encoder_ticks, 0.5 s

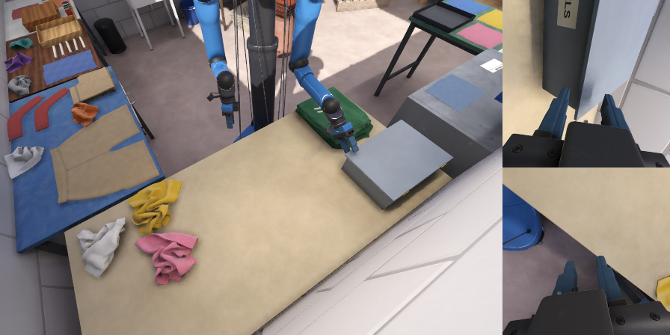R joints -21 -13 128 -5 -103 -71, 376 -123 947, 24 0 -97, 97 1 24, 30. L joints 27 -11 106 -13 -40 106, 479 455 916, 65 50 -57, 46 35 82, 46. Torso joints 757. Base. Camera 1133 108 1792, -51 -10 -85, -10 99 -6
1813,1905,3509,1994,879,1235,30,2354,1919,3249,1897,1588,3257,46,757,0,0,2048

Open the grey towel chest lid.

1813,1905,3510,1994,879,1234,30,2360,1946,3258,1909,1553,3241,46,757,0,0,2048
